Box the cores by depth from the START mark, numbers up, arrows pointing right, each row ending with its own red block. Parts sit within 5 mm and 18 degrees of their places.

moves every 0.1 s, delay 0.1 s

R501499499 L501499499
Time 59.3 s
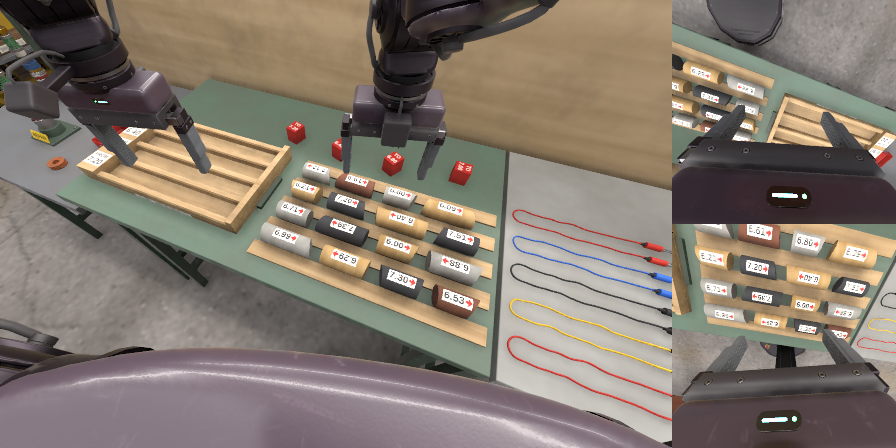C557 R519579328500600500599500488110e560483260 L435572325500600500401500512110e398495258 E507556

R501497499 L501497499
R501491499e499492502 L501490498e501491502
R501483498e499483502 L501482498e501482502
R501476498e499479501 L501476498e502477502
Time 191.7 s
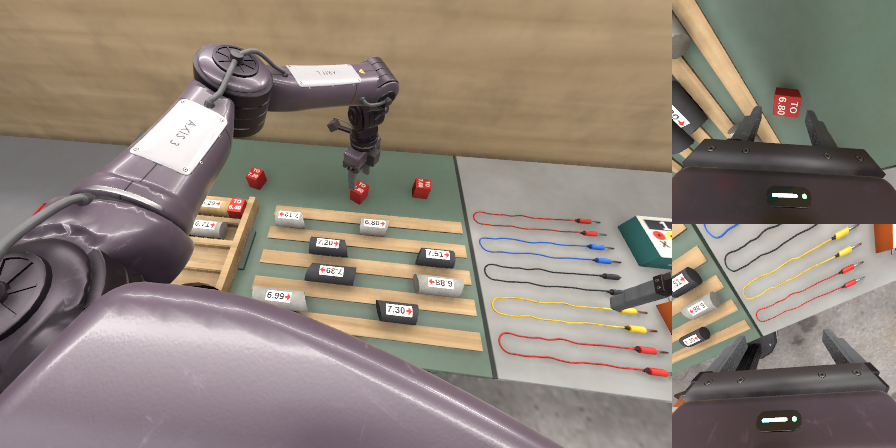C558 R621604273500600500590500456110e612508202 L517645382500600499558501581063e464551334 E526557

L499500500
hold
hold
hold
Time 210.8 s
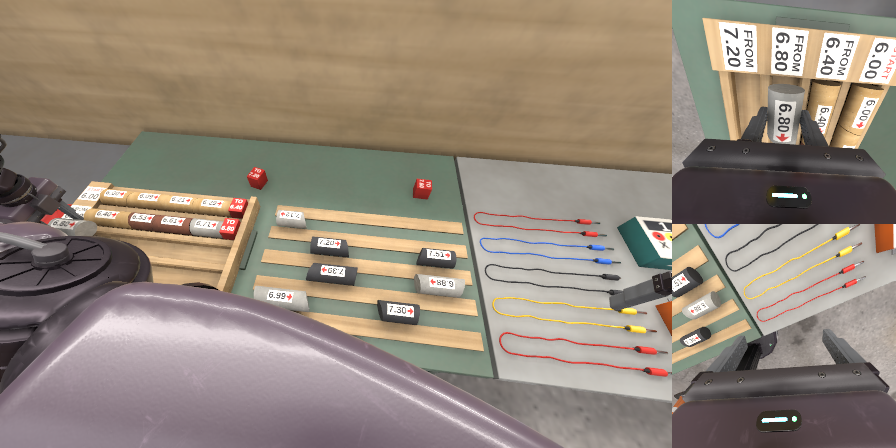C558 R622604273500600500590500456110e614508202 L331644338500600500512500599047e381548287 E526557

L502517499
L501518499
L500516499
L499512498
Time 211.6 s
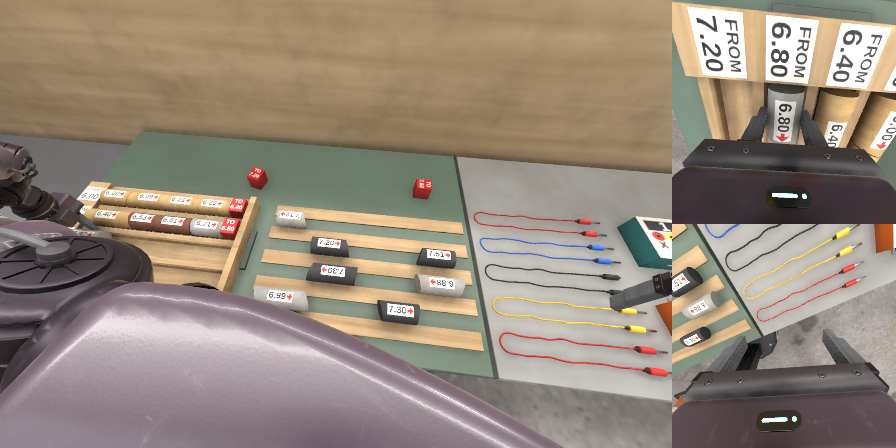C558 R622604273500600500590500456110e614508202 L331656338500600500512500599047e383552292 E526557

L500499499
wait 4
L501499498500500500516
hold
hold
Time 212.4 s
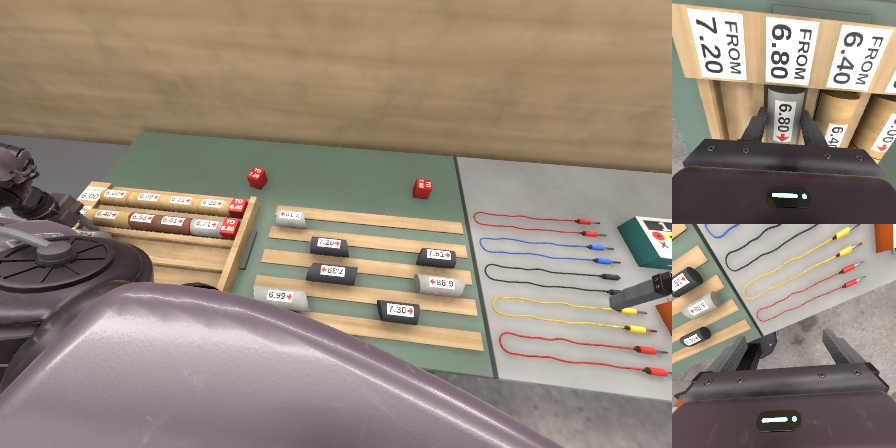C558 R622604273500600500590500456110e614508203 L330657338500600500512500599047e383552292 E526557

hold
hold
hold
L500496499
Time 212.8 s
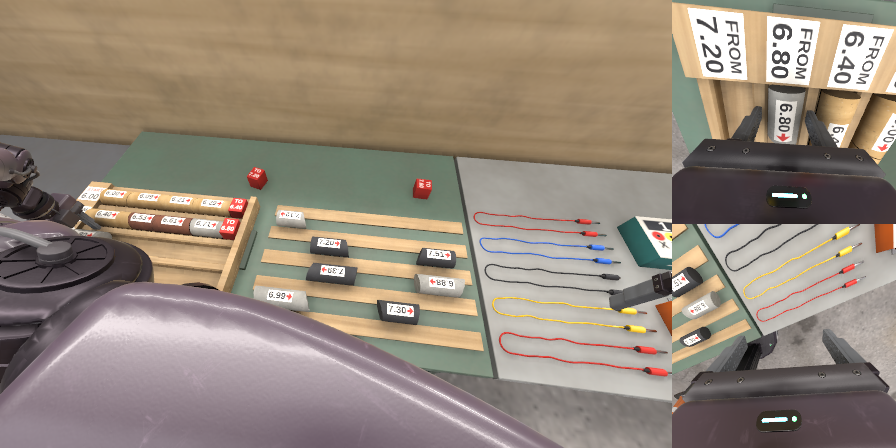C557 R622604273500600500590500456110e614508203 L330657338500600500512500599063e383552292 E526557

L500489499
L501479499
L503467499
L509467498500503500500e495491485
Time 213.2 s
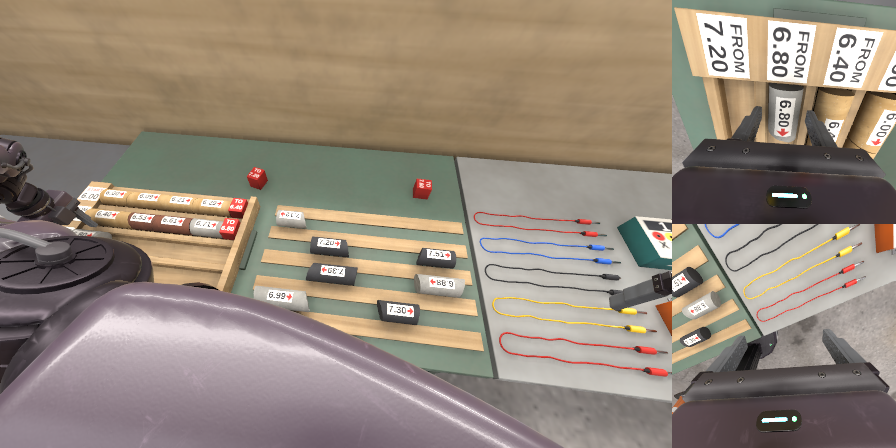C558 R622604273500600500590500456110e614508202 L330652338500600500512500599063e382551291 E526557

L517479498500506500500e493493481
L529490499500511499500e493490478
L540496498500515499500e494488476
L548499498500518500500e495490477
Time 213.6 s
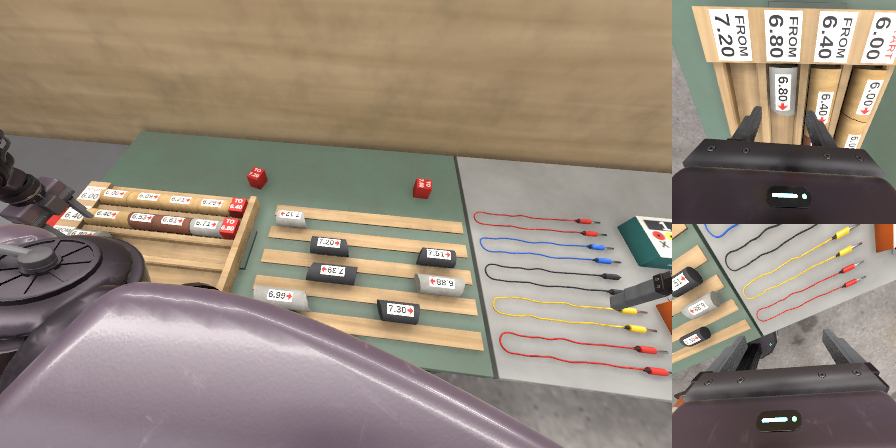C557 R622603273500600500590500456110e614508203 L338642338500600500521500598063e379546282 E526557

L553499498500520500500e496493478
L554499497500520499500
L555499496500520499500
L554500496500520500500
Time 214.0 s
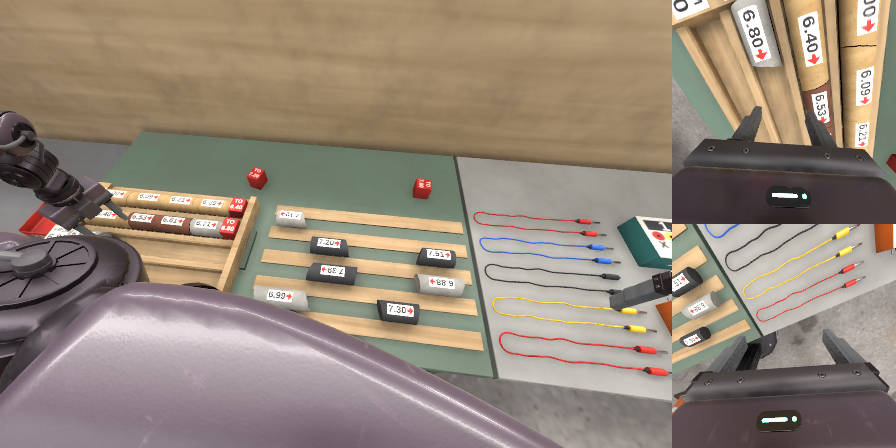C557 R622604274500600500590500456110e614508203 L360642338500600500548500588063e378542272 E526557

L554500496500520500500
L554499496500521499500
L554499496500521499500
L553499495500520499500e500505506
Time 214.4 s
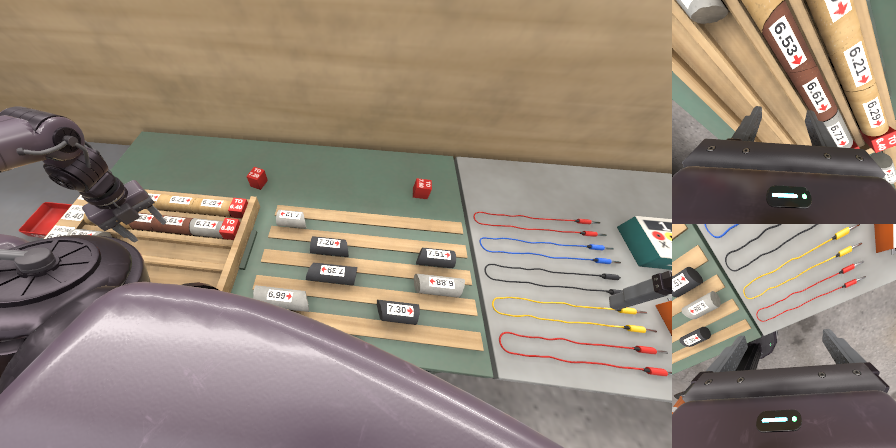C557 R621604274500600500590500456110e614508203 L384642336500600500573500568063e377540270 E526557

L553499495500520499500e500508509
L553499494500520500500
L553499494500520500500
L553500494500520500500
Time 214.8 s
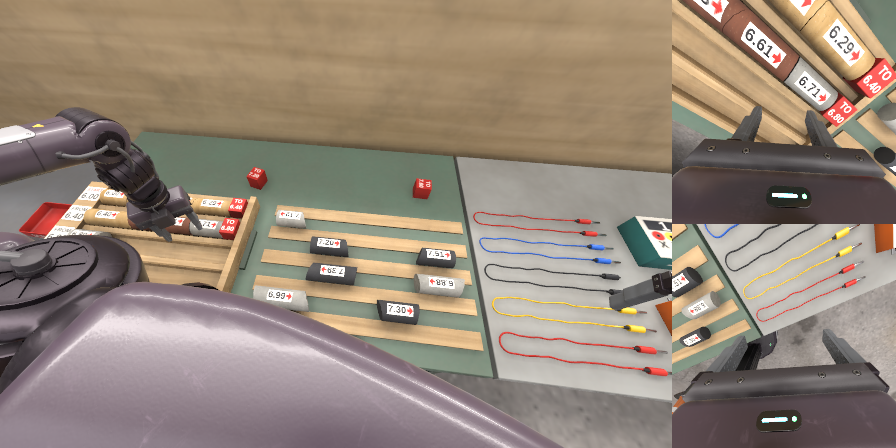C557 R621604274500600500590500456110e614508203 L407642335500600500591500542063e378542274 E526557

L553500494500520500500
L553499493500520499500
L553499492500520499500
L553499492500520500500
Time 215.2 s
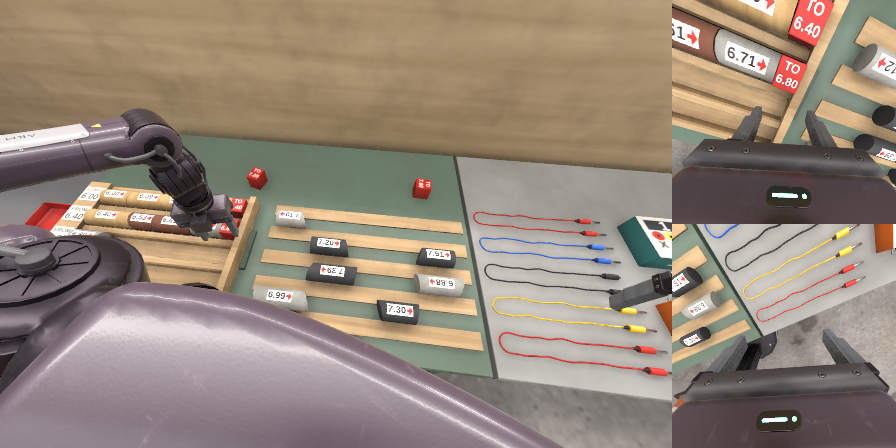C557 R621604273500600500590500456110e614508203 L431642332500600500599500512063e380547285 E526557

L553500492500520500500
L553500493500521500500
L552499492500521500500
L552499491500520499500e536516541
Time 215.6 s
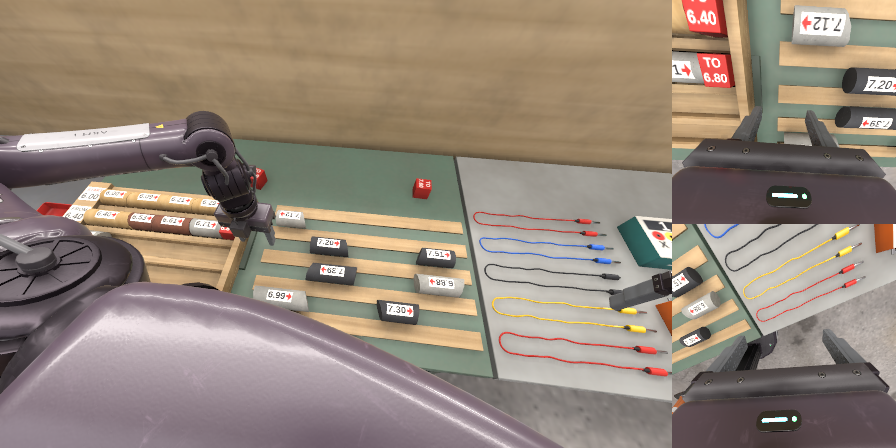C557 R621604273500600500590500456110e613508203 L454642329500600500598500481063e389555303 E526557

L552500490500520500500e543506543
L553499491500520500500e548499542
L553499491500520500500e551492538
L552499490500520500500e554486533
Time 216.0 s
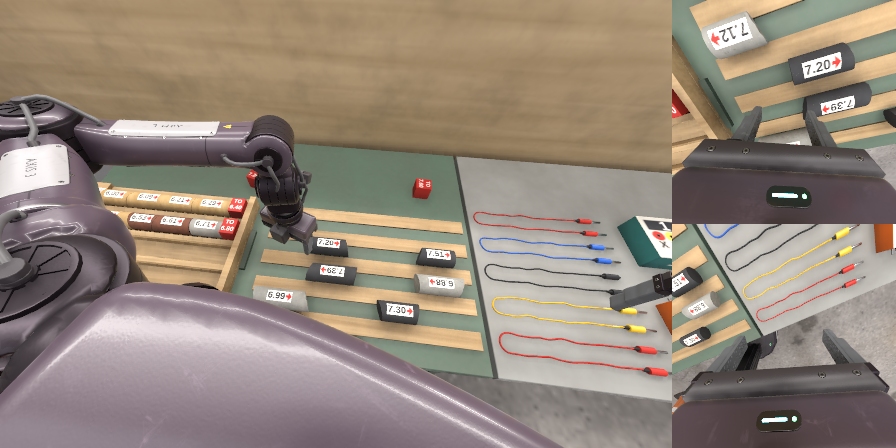C558 R621604273500600500590500456110e613508202 L478642326500600500587500451063e407559321 E526557

L551499489500520499500e560478528
L552499489500520499500e563475521
L551498489500520500500e565476514
L551499489500521500500e562479508
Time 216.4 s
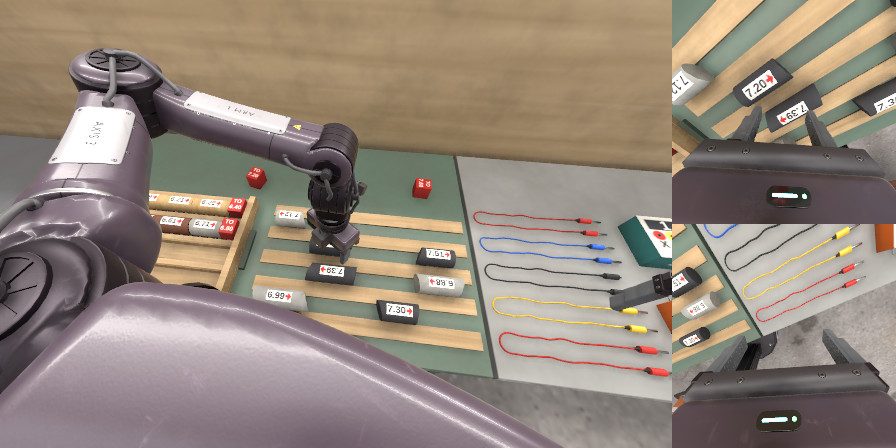C558 R621604273500600500590500456110e613508202 L501642322500600500568500427063e432550334 E526557

L550500489500521499500e559489501
L551499488500520499500
L550500487500520500500
L550500487500520499500
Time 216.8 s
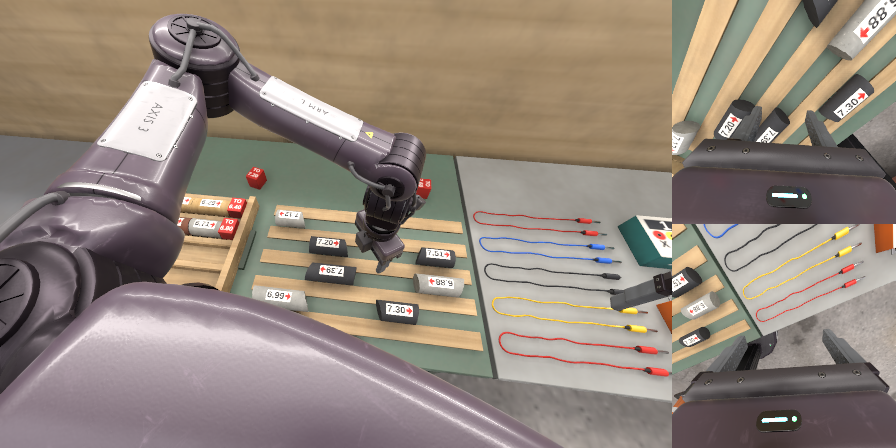C558 R621603273500600500590500456110e613508202 L524642317500600500542501409063e458544335 E526557

L551501488500520499500
L550503488500520500500
L548506487500520500500
L542507488500517499500
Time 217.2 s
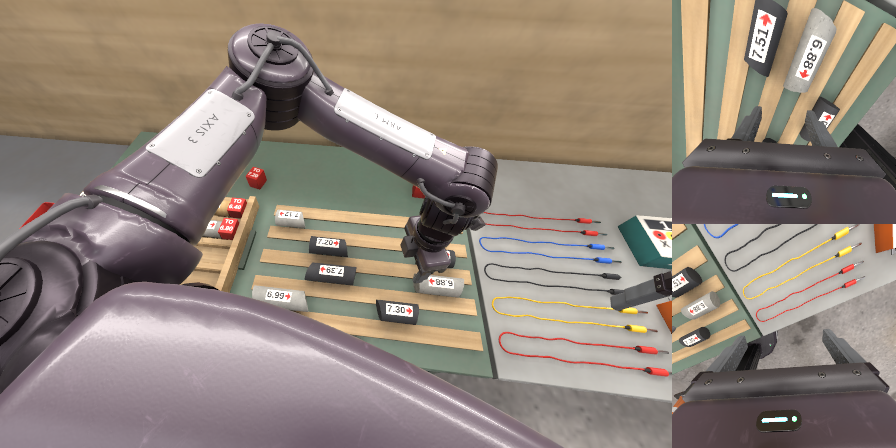C558 R621603273500600500590500456110e613508202 L547643312499600500512500401063e481545329 E526557

L534506490500513499500
L522504494500509499500
L511502497500505499500
L503501499500502499500
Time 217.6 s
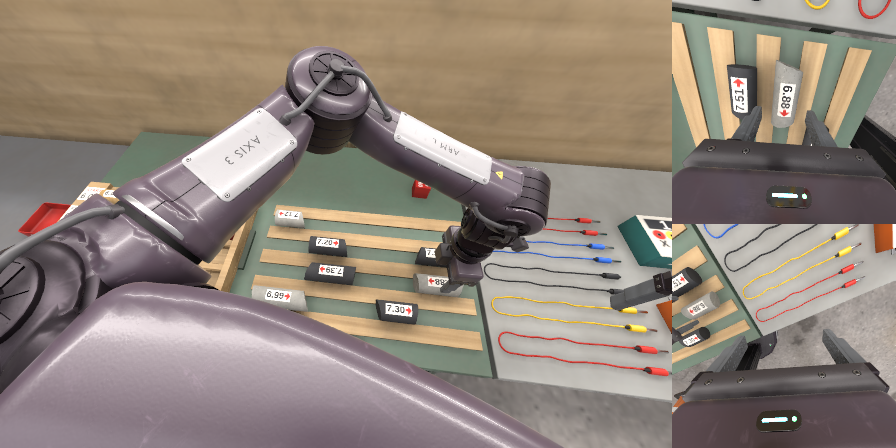C557 R621603273500600500590500456110e612508202 L562646308499600500491500400063e495547321 E526557

L500500499
hold
hold
hold
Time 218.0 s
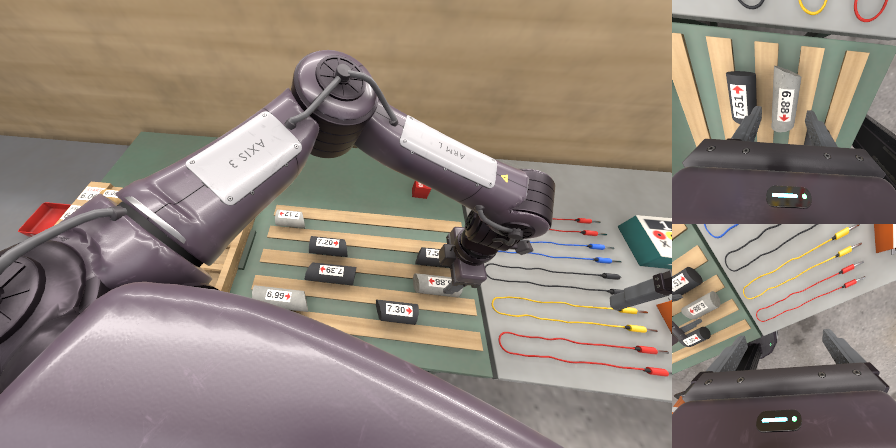C558 R621603273500600500590500456110e612508202 L564646307500600500489500401063e496547320 E526557

L498507499
L497516499
L497521499
L498522499
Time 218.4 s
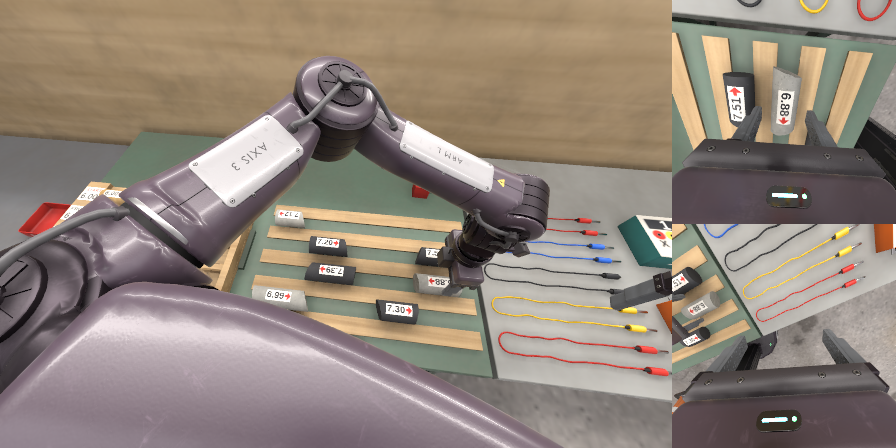C557 R621603273500600500590500456110e612508202 L563650307500600500489500401063e497549320 E526557

L499519499
L499515500
L499510499
L498505499
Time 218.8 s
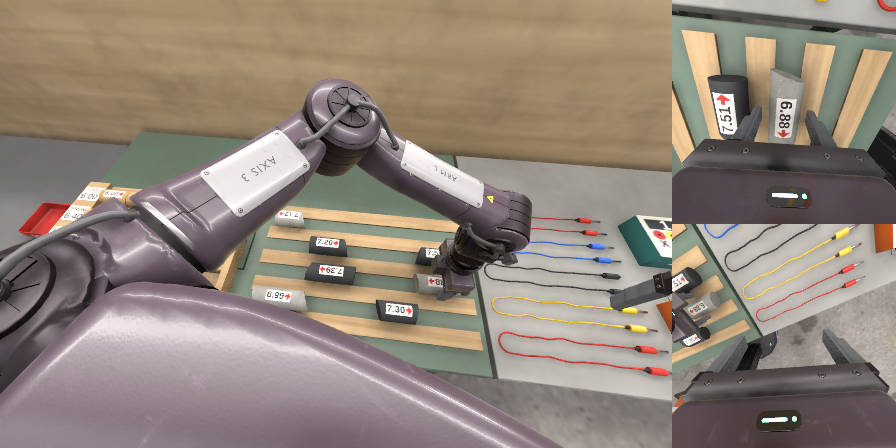C557 R621603273500600500590500456110e612508202 L563658307500600500489500401063e498554319 E526557

L498501500
hold
hold
L499499500501500500467
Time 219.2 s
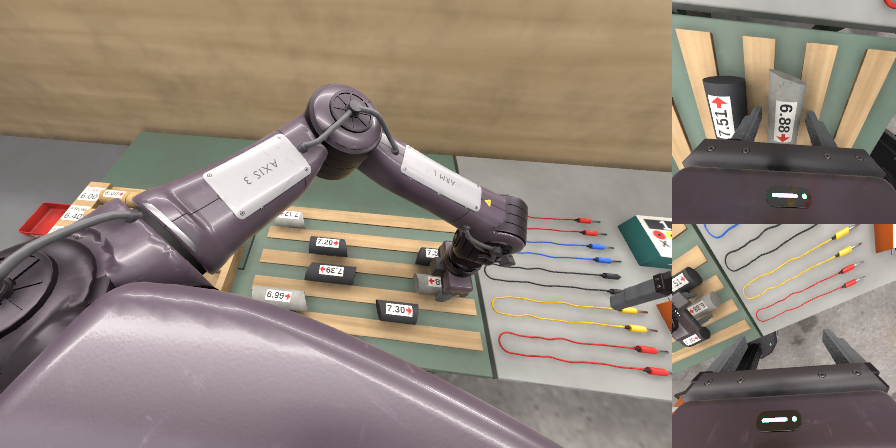C557 R621603273500600500590500456110e612508202 L563660307500600500489500401063e498555318 E526557

hold
L498499499
hold
hold
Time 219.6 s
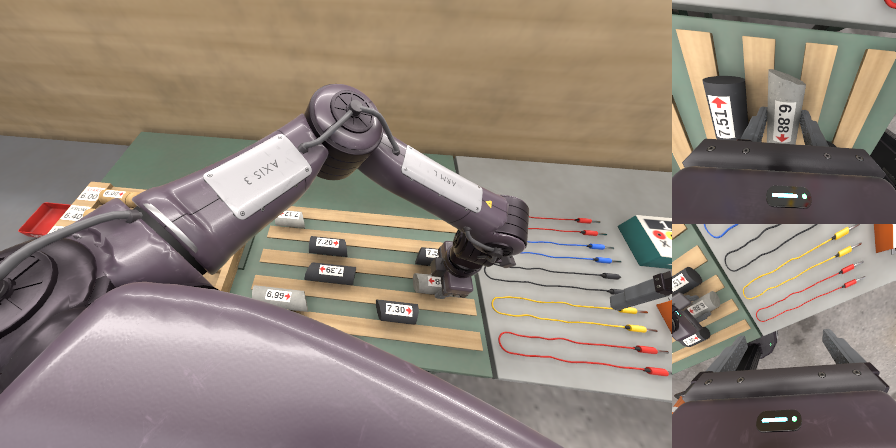C557 R621603273500600500590500456110e612508202 L563660307500600501489501401047e498555318 E526557

hold
L498498500
L498493500
L499485500
L499469499
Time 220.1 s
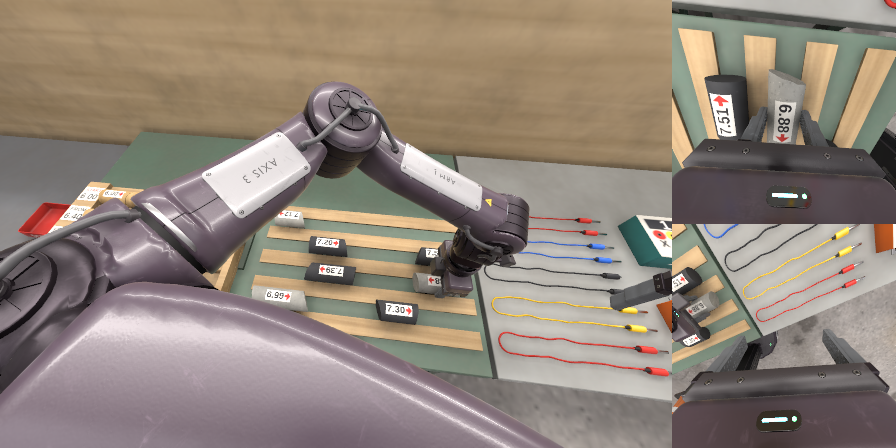C558 R621603273500600500590500456110e612508202 L563658307500600501489501401047e498555318 E526557

L497454499
L491456501500497500500e489473507
L483466503500492500500e484479510
L471481506499486500500
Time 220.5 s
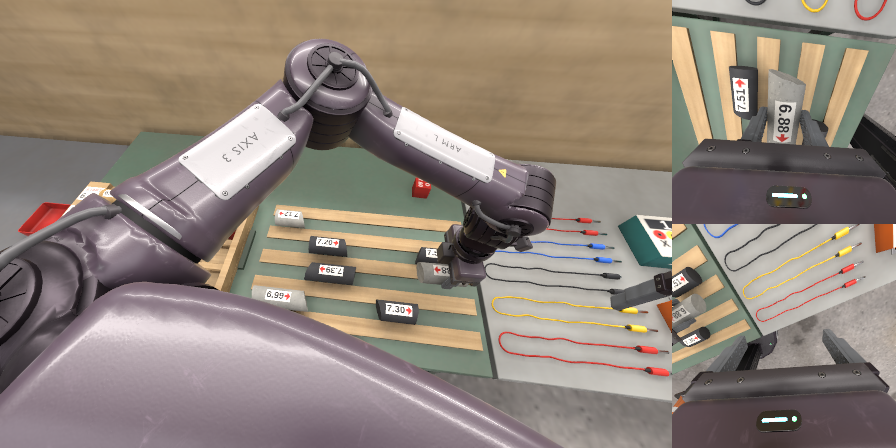C557 R621603273500600500590500456110e612508202 L561642308500600501493501400047e494545321 E526557

L461492509500482500500e469493518
L453499510500479500500e465492517
L449498511500476500500e457494518
L447498511500475500500e453501517
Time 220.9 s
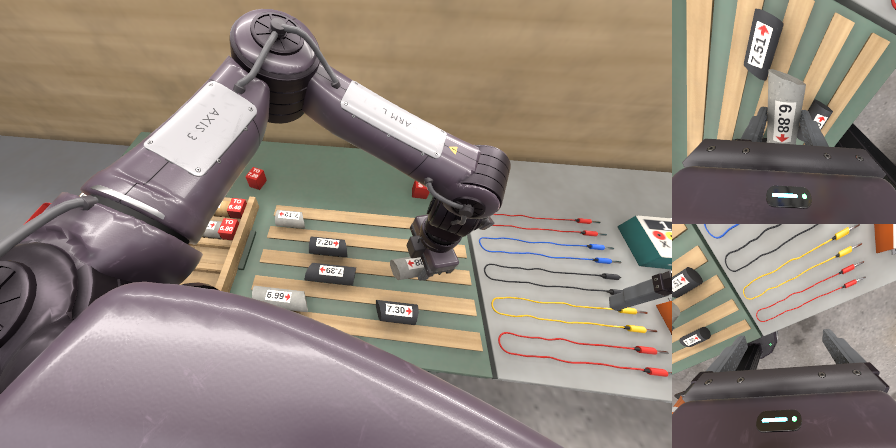C558 R621604273500600500590500456110e612508202 L543639312500600501522501402047e480541329 E526557

L447498511500475500500e452502513
L448498511499475500500e450501509
L448498512499476500500e449501505
L447498512500476501500e450502501
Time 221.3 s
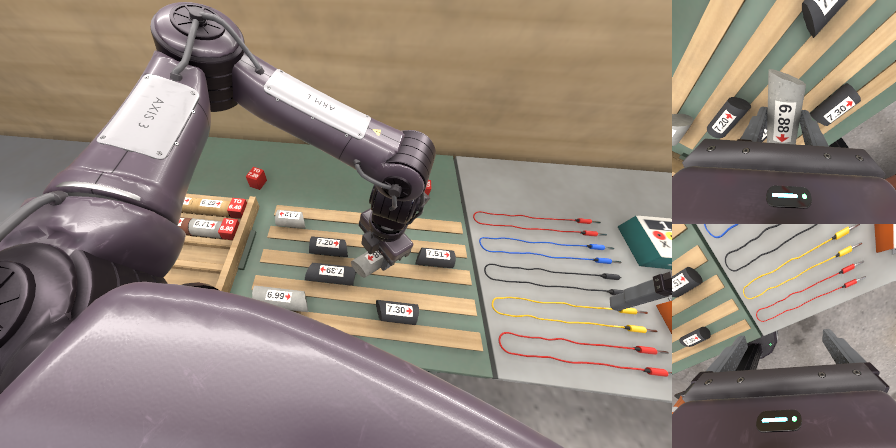C558 R621604273500600500590500456110e613508202 L521639317501600500557500418047e458541335 E526557

L448498512500475501500e449502497
L448498511500475500500e447503492
L448498512500475500500e445503488
L448498512500476500500e447503483
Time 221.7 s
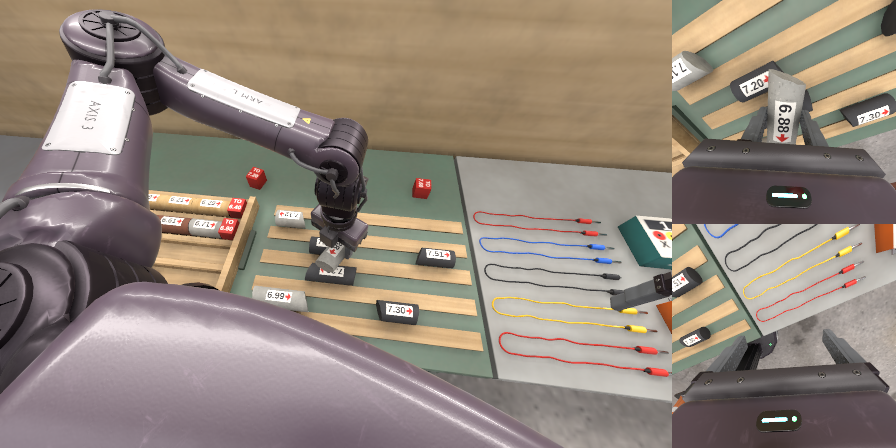C558 R621604273500600500590500456110e613508202 L498639322500600500584500445047e434542333 E526557

L448499511500476500500
L448499511500475500500
L448498512500475500500
L448498511500476501500
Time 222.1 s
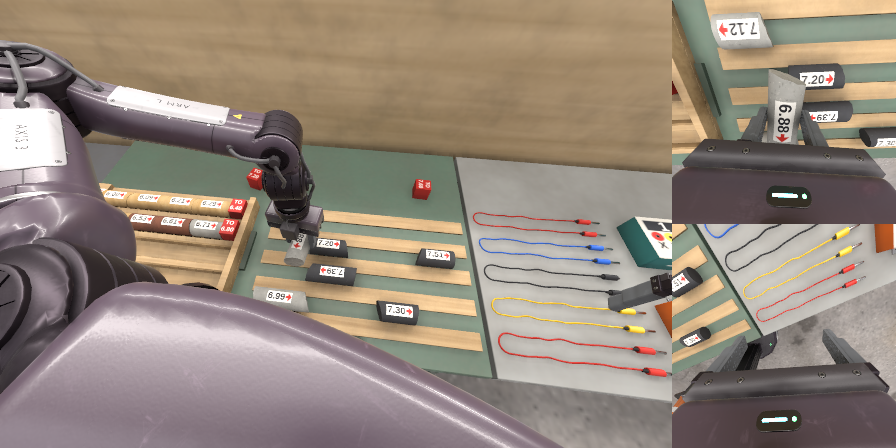C558 R621604273500600500590500456110e613509202 L475640328501600500598499481047e409545323 E526557

L448498511500476501500
L449498512500475500500
L449498512500475500500
L449498511500475501500
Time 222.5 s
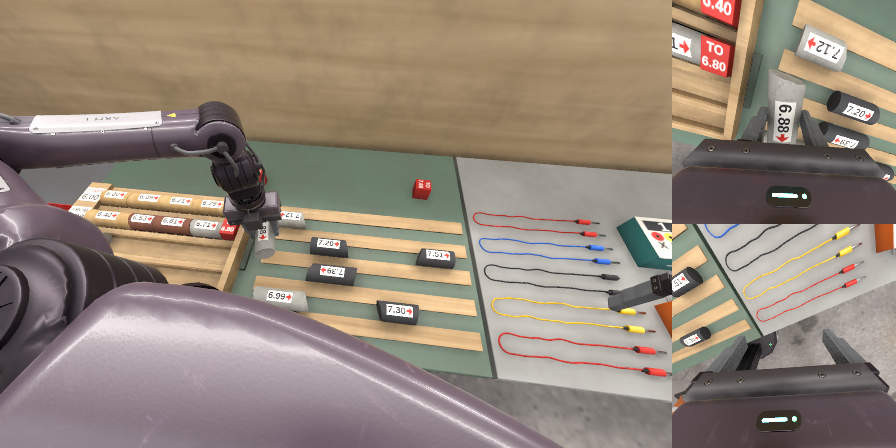C558 R621604273500600500590500456110e614509202 L453640333501600500598499519047e391550305 E526557

L449498511501475501500e481512464
L449498512501476500500
L449498511500476500500
L450498511500475500500e492496481
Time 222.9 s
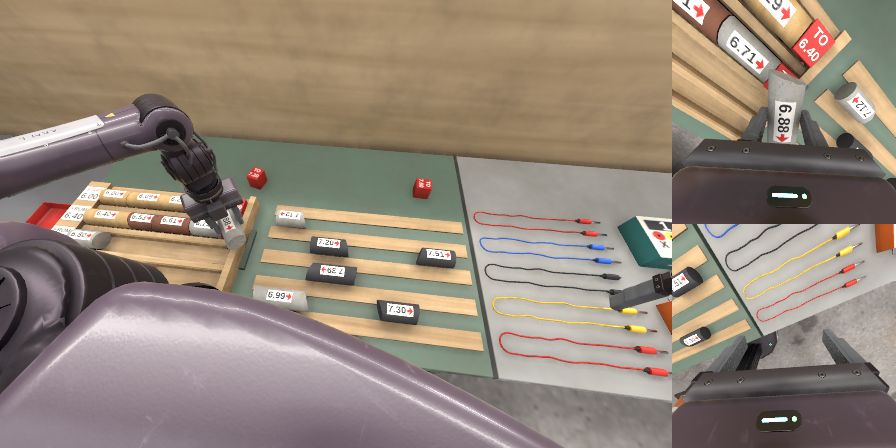C558 R621603273500600500590500456110e614508202 L430640339501600500584499554047e381555288 E526557

L450498512500475501500e494490485
Re500499501 L449498512500476501500e497488490
L450497512500476500500e497489492
L451497511500476500500e500490496
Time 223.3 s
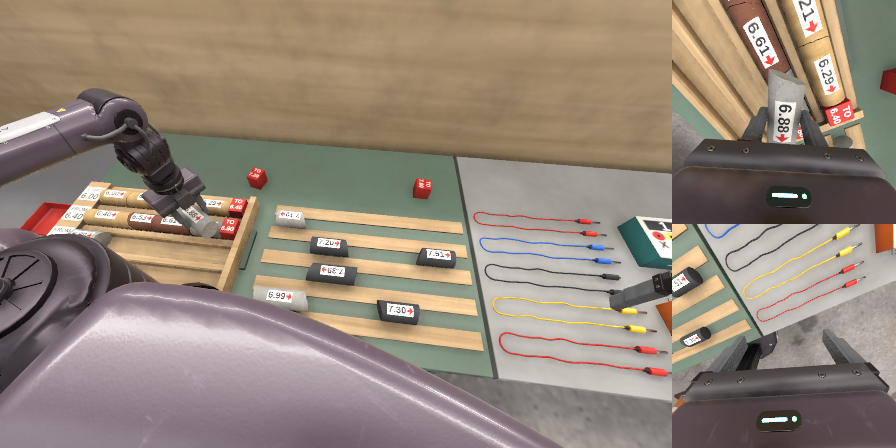C558 R621604273500600500590500456110e614508202 L407640344500600500558500582047e379552280 E526557

L454498510501477501500e501489500
L462499508501481501500e502492504
L471500506500486500500e502496506
L483500503500491500500
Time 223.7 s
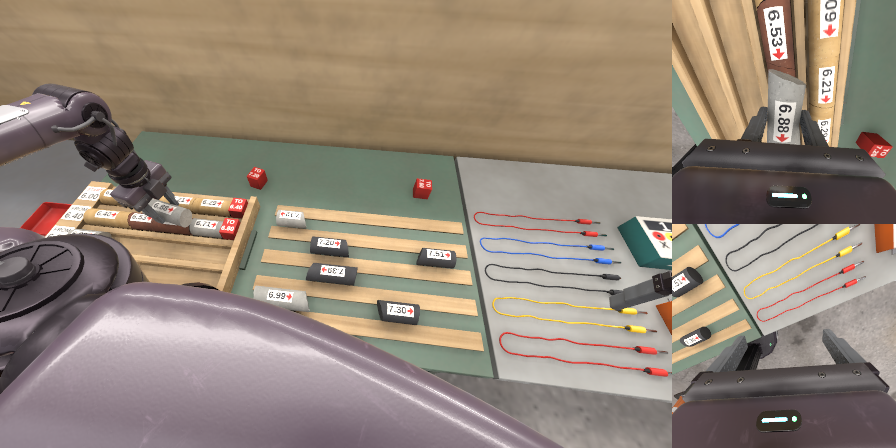C558 R622603273500600500590500456110e614508202 L388640349500600500529500596047e379547279 E526557

L493500500
L498498499
hold
hold
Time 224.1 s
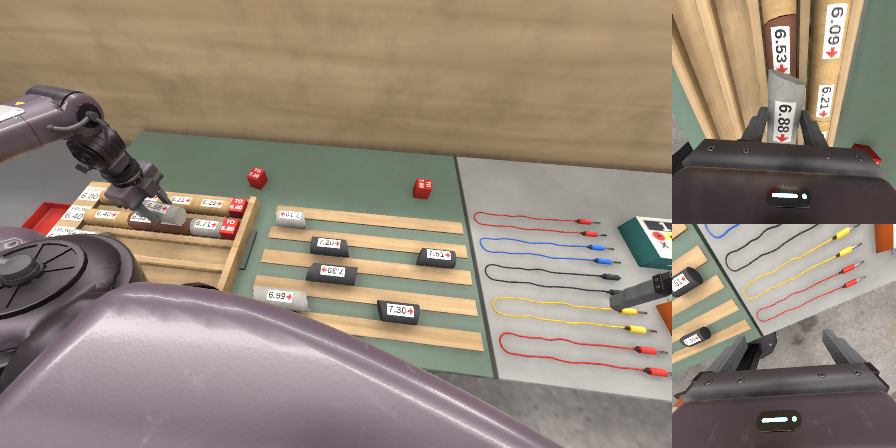C558 R622604273500600500590500456110e614508202 L385641350500600500524500597047e379547280 E526557

hold
L501498499500499500500
B500501501
B496508510
B490521526
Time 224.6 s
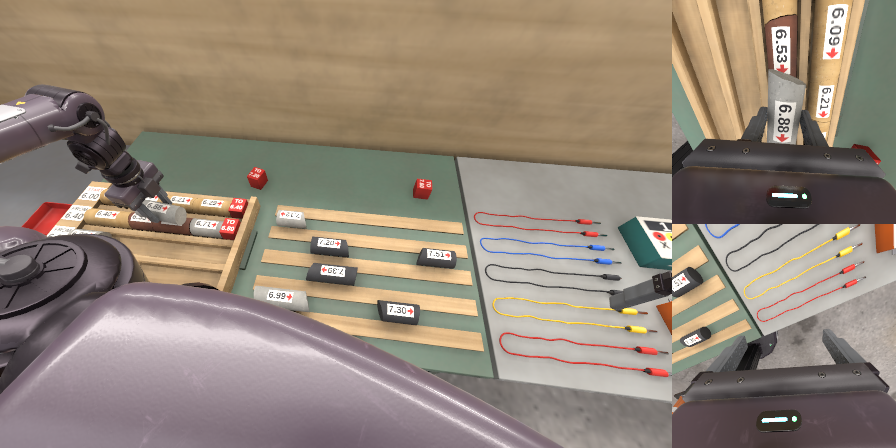C558 R621604273500600500590500456110e614508202 L385641350500600500523500597047e379547281 E526557

B485531539
B485532540
B489524529
B495511512
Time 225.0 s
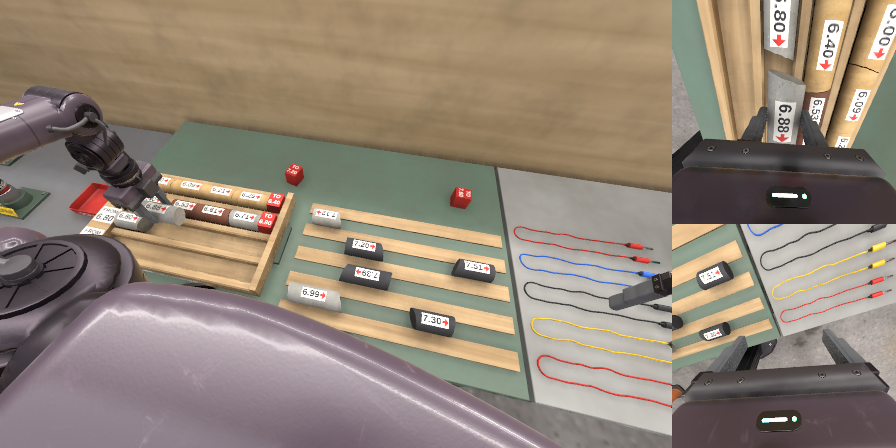C558 R621603273501600500590499456110e617508200 L385642349501600500523500597047e383547281 E526557

hold
hold
hold
hold
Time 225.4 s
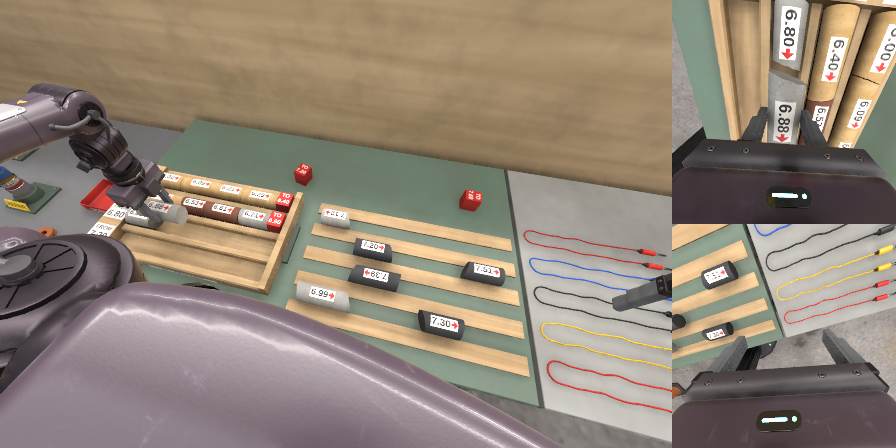C558 R622605273499600500590501456110e613509203 L385640350500600500523500597047e377547280 E526557

hold
hold
hold
hold
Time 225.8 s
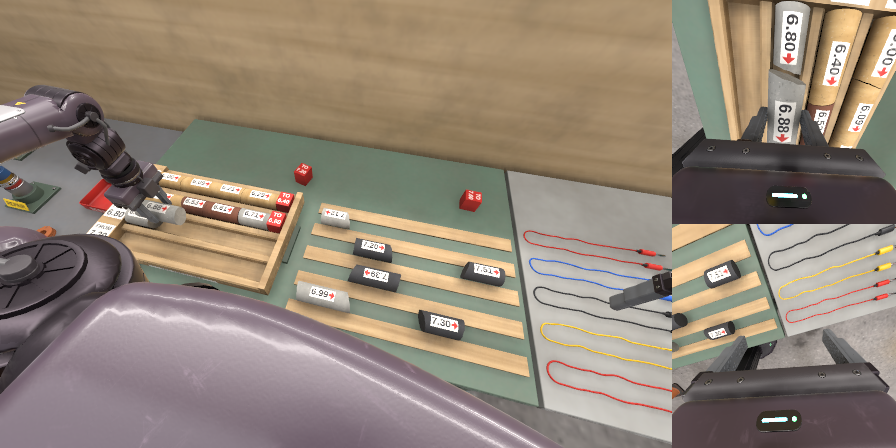C558 R622603273501600500590499456110e615508202 L385642350501600500523500597047e380547280 E526557

hold
R501500498 L503498498
L502502497
L501505497500500501500
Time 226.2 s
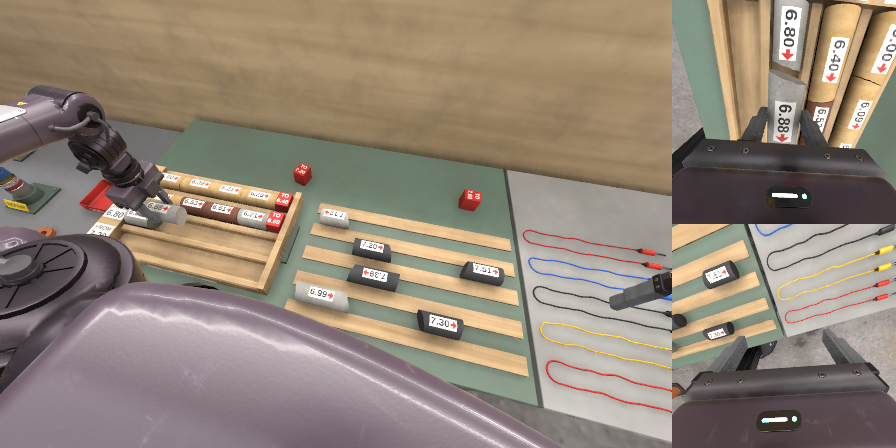C558 R621604273500600500590500456110e613508202 L385642350500600500523500597047e378547280 E526557

L501507498
L502512499
L501516498
L500516499
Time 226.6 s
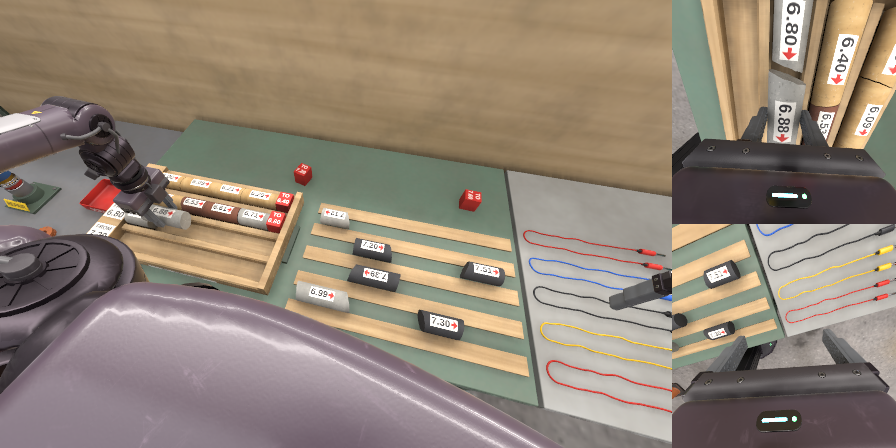C558 R621603273500600500590500456110e614508202 L386647350499600500523500597047e379547282 E526557

L500515499
L499512499
L498508498
L498503499
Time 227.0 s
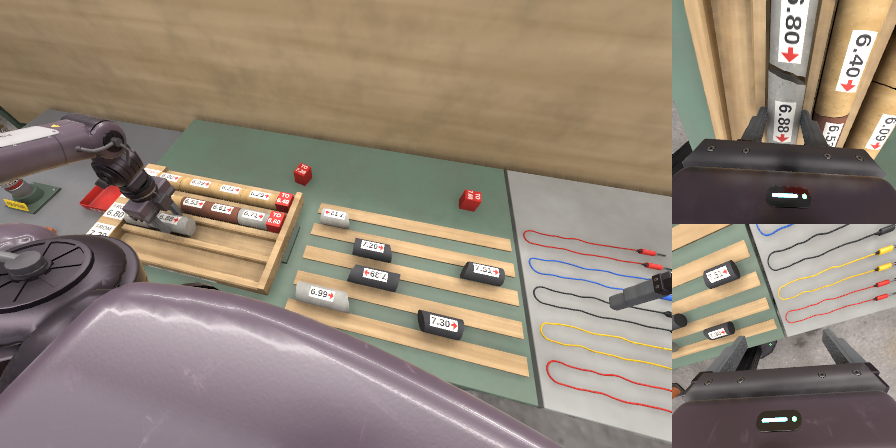C558 R621603273500600500590500456110e614508202 L385655350499600500523500597047e380548285 E526557

L499501499
L500500499
hold
hold
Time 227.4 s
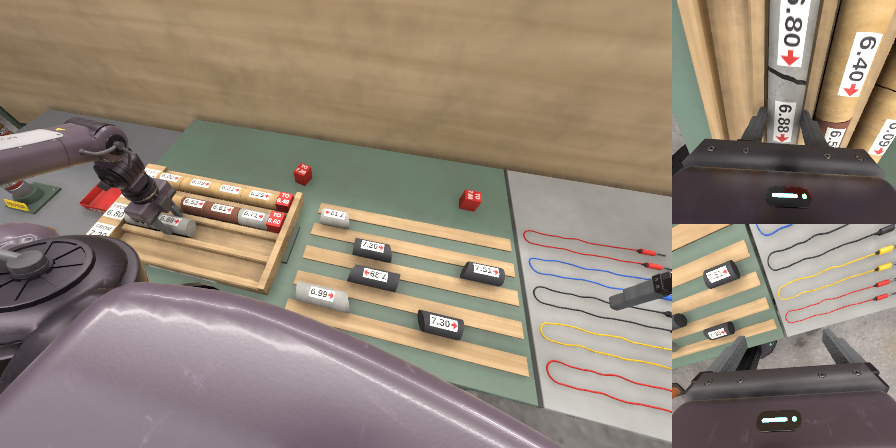C558 R621603273500600500590500456110e614508202 L385656350499600500523500597047e381549286 E526557

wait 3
L501497498
hold
L501496498
hold
hold
L498498499
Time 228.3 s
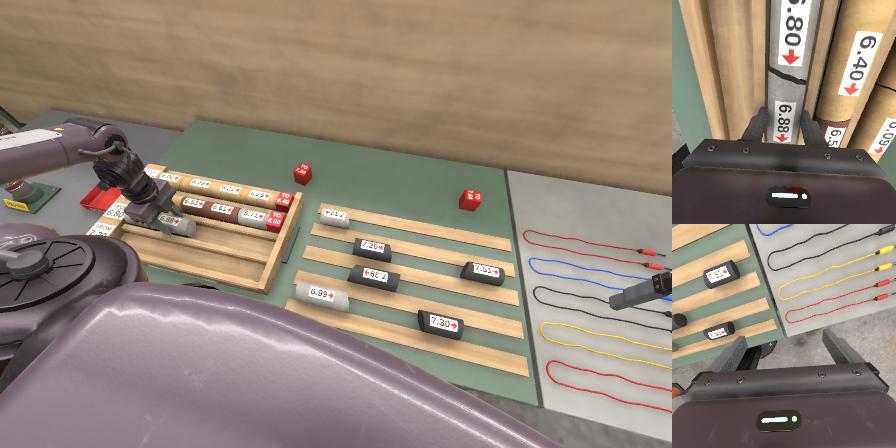C558 R621603273500600500590500456110e614508202 L385656350499600500523500597047e380549285 E526557

L497498499
L498498499
hold
hold
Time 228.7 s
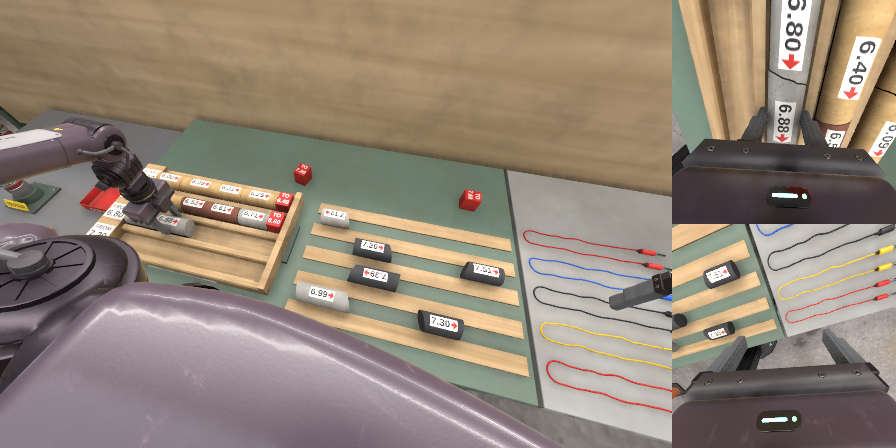C558 R621603273500600500590500456110e614508202 L384656350499600500523500597047e381549286 E526557

hold
L500498499500500500516
hold
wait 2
L501499498
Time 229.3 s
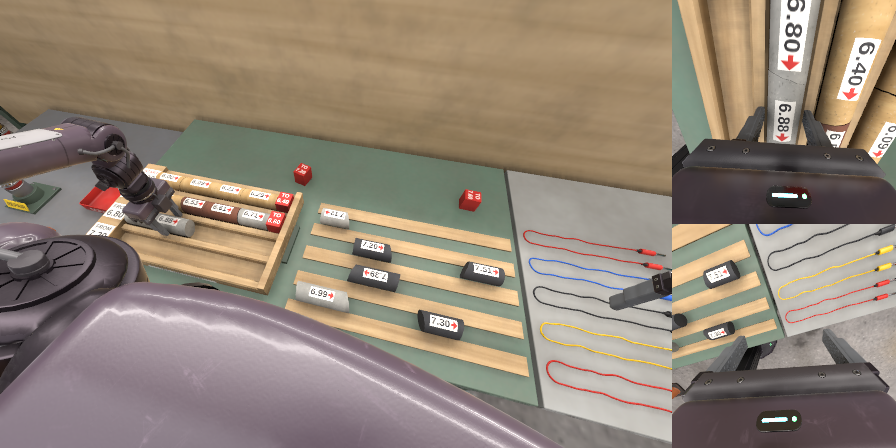C558 R621604273500600500590500456110e614508202 L383656350499600500523500597062e380549286 E526557

hold
L500496499
L500489499
L501478498
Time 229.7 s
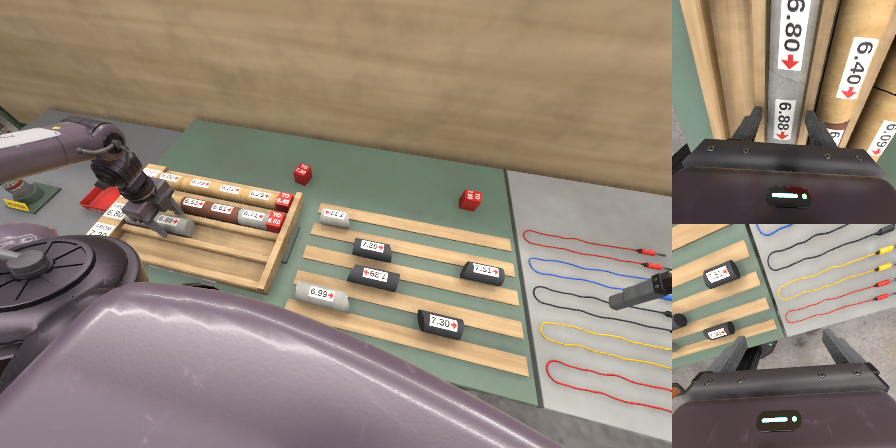C558 R621604273500600500590500456110e614508202 L383655350499600500523500597063e380549286 E526557

L503467498
L509468496
L517480494
L528492491
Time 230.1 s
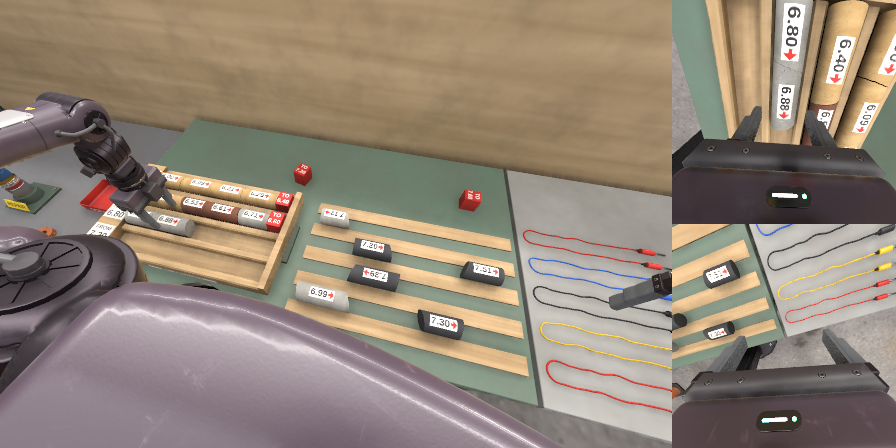C557 R621604273500600500590500456110e614508203 L386643349499600500523500597063e379547281 E526557

L540498487e498503496
L547499484
L550499482
L550499480
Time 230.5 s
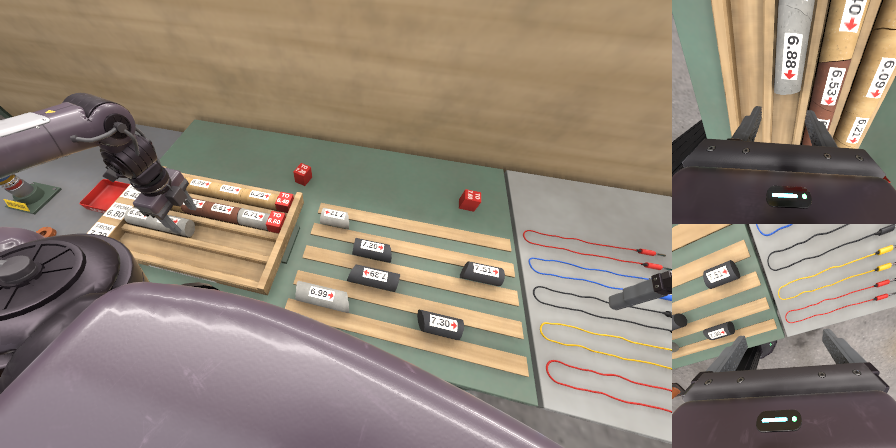C558 R621604273500600500590500456110e614508203 L404642344499600500523500597063e379547280 E526557

L551499480
L551500479500501499500
L550500478
L549499478
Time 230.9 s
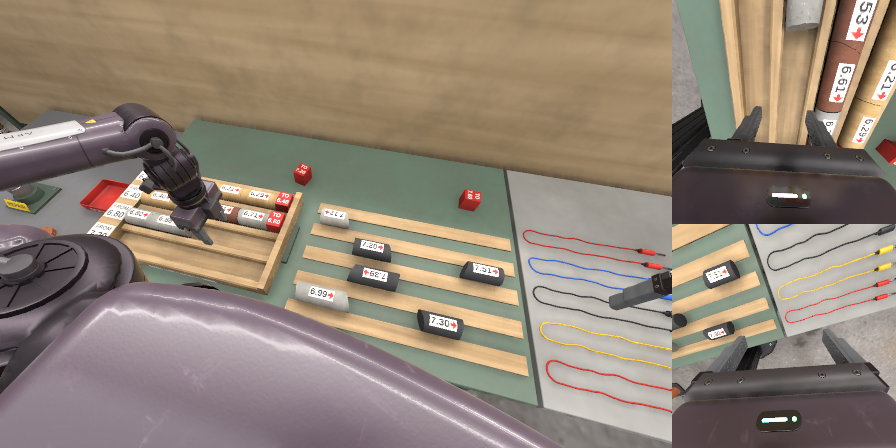C557 R621604273500600500590500456110e613508203 L426642335499600500524500597063e379548284 E526557

L548499477
L548499476
L548500475
L547500474
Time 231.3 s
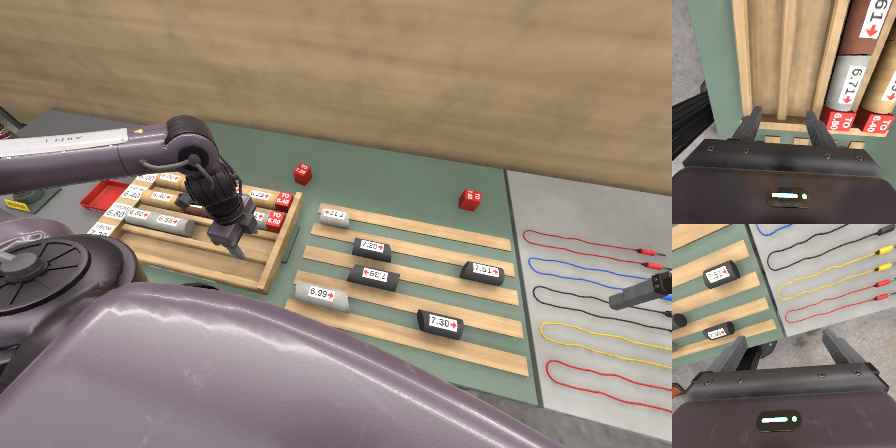C557 R621604273500600500590500456110e613508203 L448642325500600500524500597063e383551294 E526557

L547500474e528513541
L547500473e536511544
L546501472e544509545
L545504471e551504544
